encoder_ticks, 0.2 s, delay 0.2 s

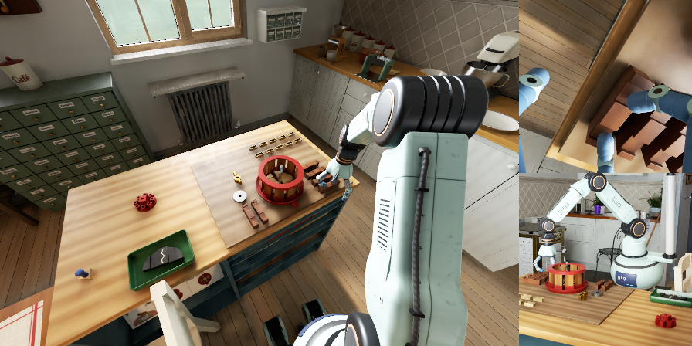R joints 31 33 97 7 43 -46, 426 -270 37, 0 0 -100, 99 17 0, 74, tips 0 -71 147, 27 16 132, -28 16 132. Torso joints 237. Base. Camera 50 184 664, 64 -22 -73, -33 -94 0
2401,2419,3149,2129,2535,1529,74,0,-71,147,27,16,132,-28,16,132,237,0,0,2048

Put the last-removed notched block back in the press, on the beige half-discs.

2401,2421,3151,2130,2531,1527,69,0,-71,147,24,14,134,-25,14,134,237,0,0,2048
